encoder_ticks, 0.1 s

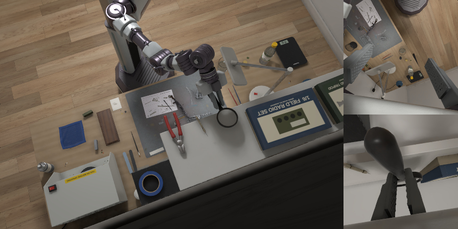R joints 89 25 -5 61 -22 -103 31, 716 -485 1368, 60 -44 -67, 57 82 -2, 17. L joints 164 -10 -134 51 15 111 -119, 372 -74 1496, 0 0 -100, 0 100 0, 104. Torso joints 764. Camera 683 -873 2376, -12 26 -96, 91 42 0
3058,2329,1994,2741,1802,873,2405,17,3910,1938,526,2630,2220,3312,693,104,764

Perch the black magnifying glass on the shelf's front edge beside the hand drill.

3126,2327,1980,2566,1813,940,2373,0,3910,1938,526,2631,2220,3313,693,104,764
